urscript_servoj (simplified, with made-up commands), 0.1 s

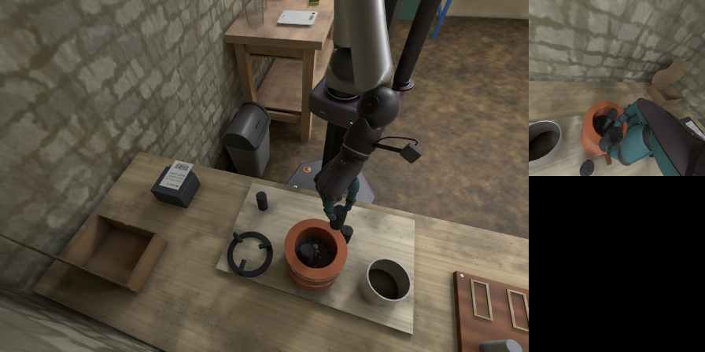R joints 0 18 33 108 121 -37 -79, 534 193 1059, 10 22 -97, 91 -42 0, 17, tips 15 24 124, 15 67 125, 7 45 63, -10 43 56, -22 42 51. Torso joints 699. Camera 832 246 1600, -44 -39 -81, -55 83 -10
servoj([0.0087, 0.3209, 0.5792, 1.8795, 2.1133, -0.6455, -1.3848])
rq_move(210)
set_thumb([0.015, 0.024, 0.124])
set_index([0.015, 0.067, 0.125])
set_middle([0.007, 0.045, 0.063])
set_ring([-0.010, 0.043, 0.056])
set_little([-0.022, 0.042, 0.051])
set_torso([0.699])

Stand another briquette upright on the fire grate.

servoj([0.0240, 0.4505, 0.5792, 1.6844, 2.1245, -0.6924, -1.5003])
rq_move(250)
set_thumb([0.017, 0.039, 0.121])
set_index([0.017, 0.054, 0.122])
set_middle([0.007, 0.044, 0.063])
set_ring([-0.010, 0.044, 0.056])
set_little([-0.021, 0.041, 0.052])
